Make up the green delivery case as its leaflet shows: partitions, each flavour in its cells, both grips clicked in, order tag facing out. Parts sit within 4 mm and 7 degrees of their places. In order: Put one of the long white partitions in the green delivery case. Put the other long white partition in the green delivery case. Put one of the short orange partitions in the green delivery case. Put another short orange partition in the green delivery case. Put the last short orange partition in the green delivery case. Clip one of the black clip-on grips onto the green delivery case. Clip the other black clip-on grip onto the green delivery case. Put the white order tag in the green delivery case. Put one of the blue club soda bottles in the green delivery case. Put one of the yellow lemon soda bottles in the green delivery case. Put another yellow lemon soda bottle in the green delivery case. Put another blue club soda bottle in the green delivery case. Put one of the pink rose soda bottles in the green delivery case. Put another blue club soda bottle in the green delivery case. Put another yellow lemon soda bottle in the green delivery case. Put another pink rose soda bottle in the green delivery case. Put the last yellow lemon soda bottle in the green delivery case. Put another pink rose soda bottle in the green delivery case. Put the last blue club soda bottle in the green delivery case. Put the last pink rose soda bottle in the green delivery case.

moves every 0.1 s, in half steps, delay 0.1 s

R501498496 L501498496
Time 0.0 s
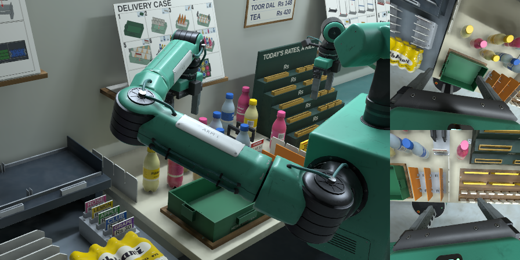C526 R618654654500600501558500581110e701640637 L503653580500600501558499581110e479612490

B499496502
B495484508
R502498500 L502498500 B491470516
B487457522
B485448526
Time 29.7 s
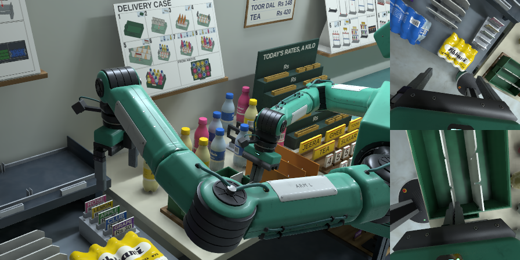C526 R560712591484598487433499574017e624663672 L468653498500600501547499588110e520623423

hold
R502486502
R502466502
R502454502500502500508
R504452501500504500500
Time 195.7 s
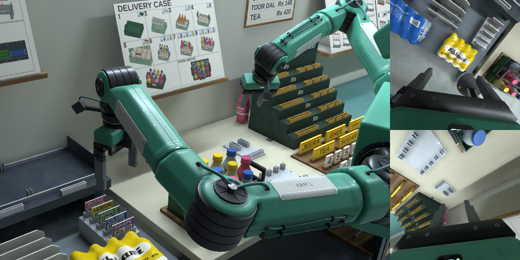C526 R557660641490588547402499481046e637590669 L468653498500600501547499588110e520622423

R511494610504528501500e534520521
R511498610502528500500e525520516
R509502610502528500500e518520513
R508504608502528500500e512520512
R508506608502528500500e508520511
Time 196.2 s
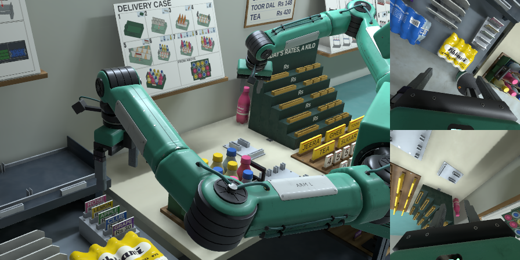C526 R560660673505587549401499511046e645595674 L468653498500600501547499588110e520622423

R508508606502528502500e502534516
R508512606500528502500e501544518
R508512606500526502500
R506512606498524502500
R506512604498524502500
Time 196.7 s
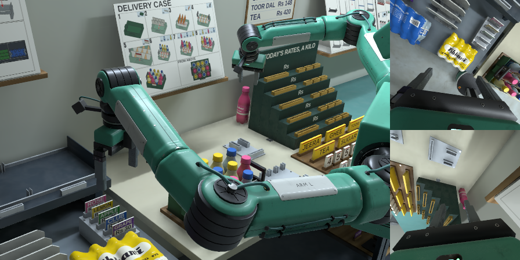C526 R562663702516588545406499535046e646604677 L468653498500600501547499588110e520622423

R504516605498524502500
R502520605498524502500e459520498
R499526601502524502500e449530498
R495534598506524497500e434546494
R493546586511524492500
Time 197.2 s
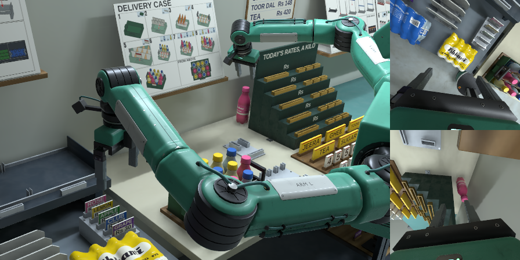C526 R563670730526588540417499556046e636612677 L468653498500600501547499588110e520622423

R490556568516520487500
R493556546518514487500
R498548527513508490500
R502528514507502495500
R503512504504500499500
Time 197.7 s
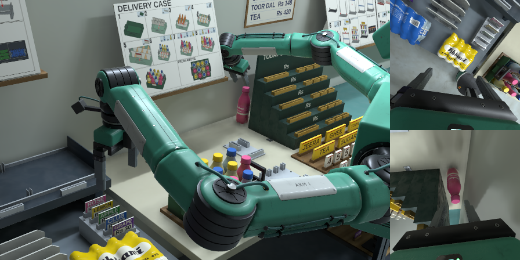C526 R562683742539581544425501566046e622622674 L468653498500600501547499588110e520622423

hold
hold
hold
hold
hold
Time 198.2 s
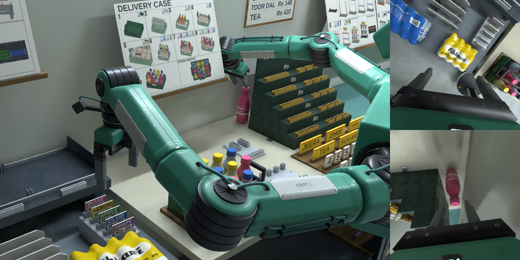C526 R562684743539580545425500566046e622622674 L468653498500600501547499588110e520622423

R501498496
hold
hold
hold
R511510506
R520522513e503524506
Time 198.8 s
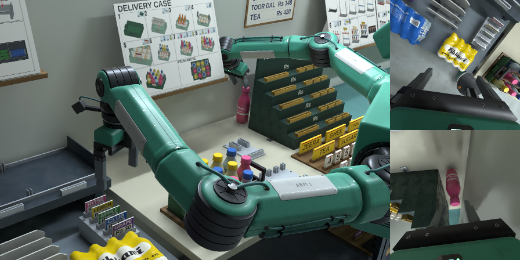C526 R562684743539580545425500566046e622623674 L468653498500600501547499588110e520622423

R523530517e503532508
R521530517
R519530517
R516526514500500500460
R509514507500500500460
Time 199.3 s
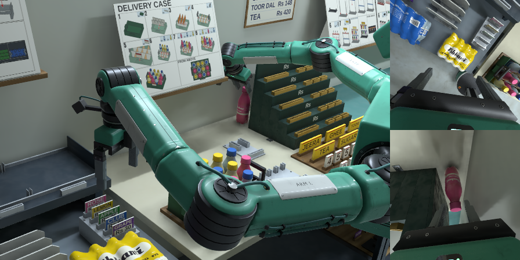C526 R567692747539580545425500566044e624628676 L468653498500600501547499588110e520622423

R504504501500500500467
R504502499
hold
hold
R502482500
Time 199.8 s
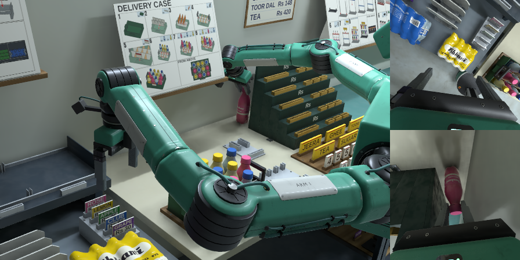C526 R567693748539580545425500566029e624629676 L468653498500600501547499588110e520622423

R502458498500498500500
R495426491500490502500
R489404481501482504500e525448502
R483394470501476506500e533444503
R481398458501472506500e537446502
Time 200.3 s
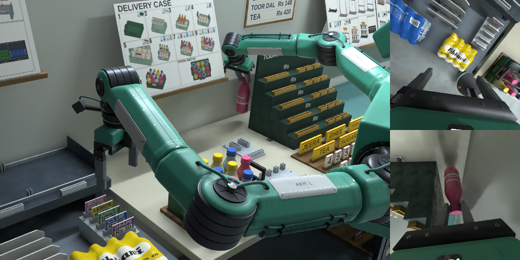C526 R565675745532581549417498556029e631618677 L468653498500600501547499588110e520622423

R483408444501478504500
R489418431
R499442417500508498500
R508466410497522496500
R515492411497532496500
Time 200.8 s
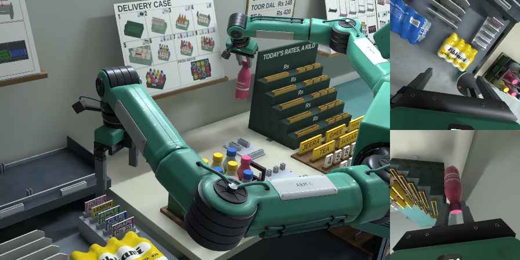C526 R563657726530581550416498554029e638609677 L468653498500600501547499588110e520622423

R520512416498538498500e481500495
R520528422498540500500e483504496
R520538422496540503500e486514500
R520544422497538505500e490520503
R520548420497538505500e492520503
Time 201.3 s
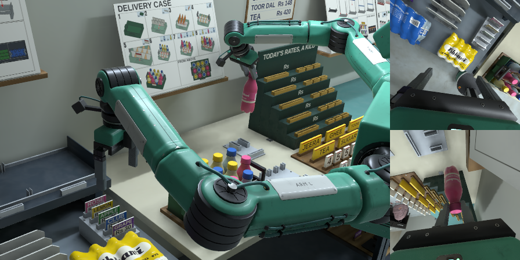C526 R567665705543583535439498579029e637610677 L468653498500600501547499588110e520622423

R520550416497538505500e494512501
R521550412497540505500e492504499
R519544402496540503500e494504499
R518538394496538503500e490510500
R517528388496534501500e490512500
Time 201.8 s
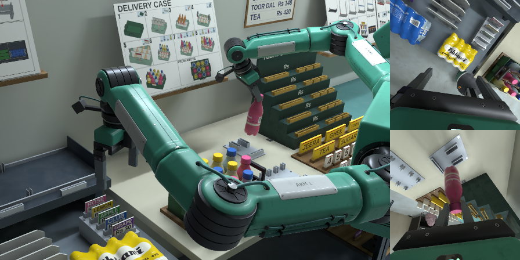C526 R572677680548586517469499595029e637612678 L468653498500600501547499588110e520622423

R517516386496532499500e486510498
R515502384497528496500e481502495
R510492383497526496500e472496490
R506480384497524494500e468490487
R505472386499524494500e463486483
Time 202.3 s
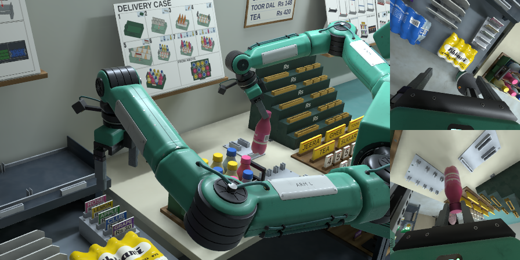C526 R574677650552585502493502600029e633612676 L468653498500600501547499588110e520622423

R499464391499522494500e458480478
R496458393499520494500e456478474
R490450396499520494500e453474471
R486446397499520494500e450472467
R484446397501518494500e448470463
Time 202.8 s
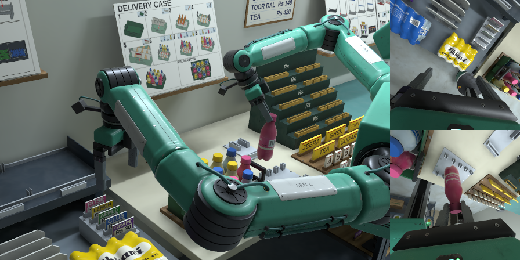C526 R572666622556582492511502599029e622605670 L468653498500600501547499588110e520622423

R482448398501518494500e447470460
R478452398499520496500e447472456
R474462397499520496500e446476454
R474478399502520498500e442488454
R475498405502520498500e444508462
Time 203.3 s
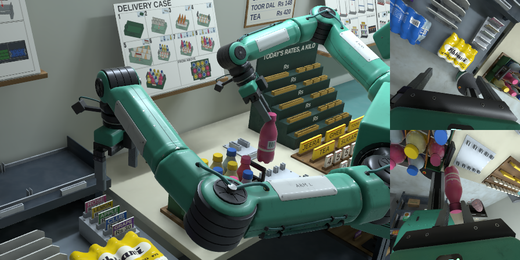C526 R566656595557581484527500596029e609597658 L468653498500600501547499588110e520622423

R480524424500516500500e451522471
R486546446498512500500e460526480
R493550471
R498542488500504500500
R501526496
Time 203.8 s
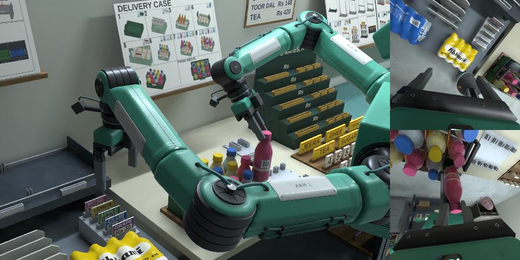C526 R562667583555581478536500593029e601603654 L468653498500600501547499588110e520622423

hold
hold
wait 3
R503498504
hold
hold
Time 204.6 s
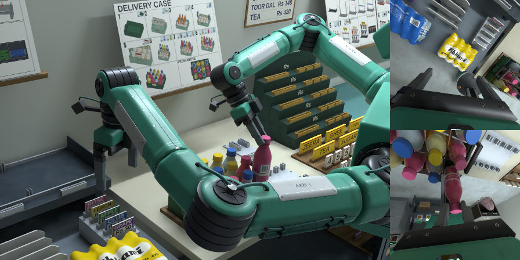C526 R562667583555581478536500593029e600603654 L468653498500600501547499588110e520622423

hold
R504510501500500498500
R505524503
R505534503
R504538501e490520500
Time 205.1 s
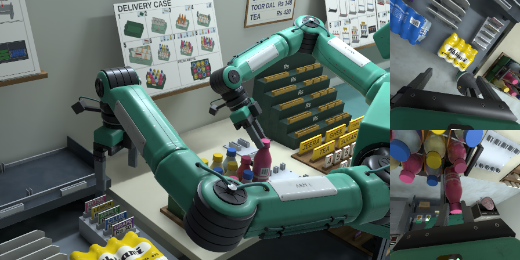C526 R562672583556580478536500593029e599606655 L468653498500600501547499588110e520622423

R504550499e488524498
R502558500e486530498
R502556500e486532498
R502550502e488530500
R502538500e490526500
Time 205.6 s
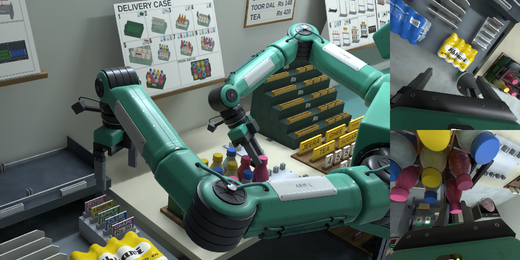C526 R562688583556580478536500593029e596613655 L468653498500600501547499588110e520622423

R502526500e494514499
hold
hold
hold
R504498501
hold
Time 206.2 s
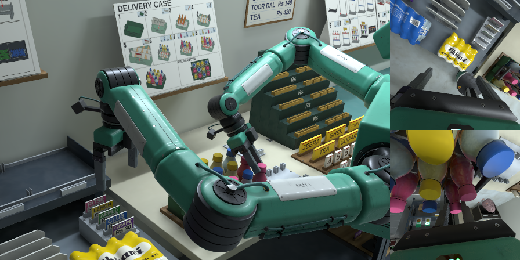C526 R562691583556580478536500593029e595615654 L468653498500600501547499588110e520622423

hold
hold
R504498501500500500517
hold
hold
hold
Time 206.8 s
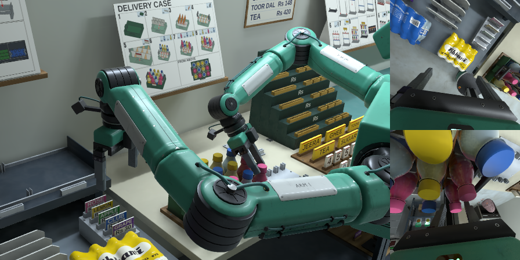C526 R562691583556580478536500593046e596615655 L468653498500600501547499588110e520622423

R502490502
R504472501
R508458501
R514456500
R532464499
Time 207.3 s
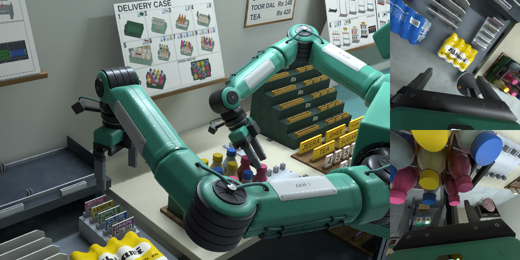C526 R564684583556580478536500593046e598611655 L468653498500600501547499588110e520622423

R554476498
R575480499e536480523
R591476498e544476526
R599472497e551478531
R601472497e553482530
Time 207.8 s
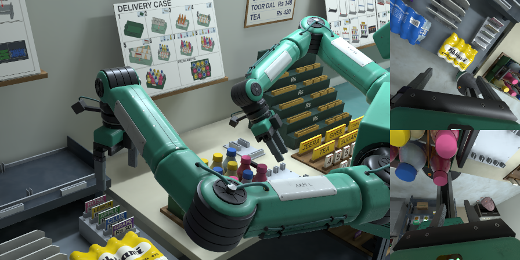C526 R583677582555580478536500593046e609605662 L468653498500600501547499588110e520622423

R595472498e551484527
R585476497e546488521
R566482498e535490515
R548490499
R530494499
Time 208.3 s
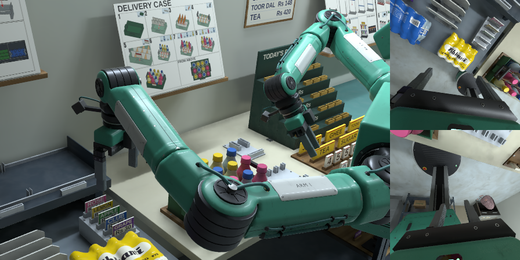C526 R603672581555580478536500593046e620602668 L468653498500600501547499588110e520622423

R514498500
hold
hold
hold
hold
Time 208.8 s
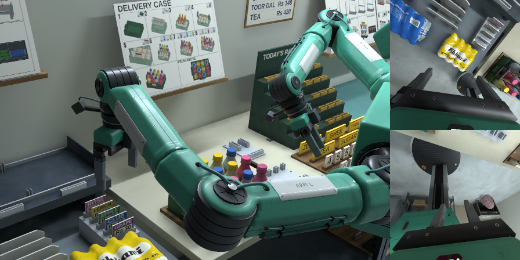C526 R604672581556580478536500593046e621602668 L468653498500600501547499588110e520622423

R502498500
hold
hold
hold
hold
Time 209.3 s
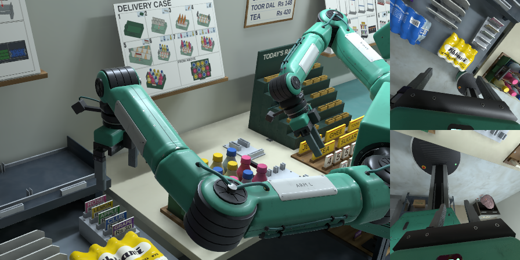C526 R604672581556580478536500593046e621602668 L468653498500600501547499588110e520622423

done
